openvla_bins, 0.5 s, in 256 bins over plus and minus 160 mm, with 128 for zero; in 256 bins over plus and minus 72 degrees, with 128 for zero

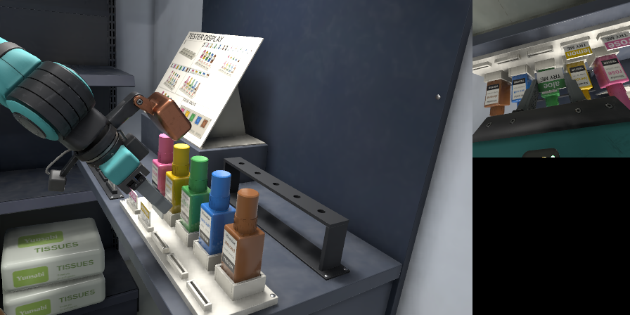R -133 68 635, 51 64 58, -52 -31 80, 49. Camera 1165, 9 -95 -31

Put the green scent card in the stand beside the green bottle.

129 147 130 128 128 128 90
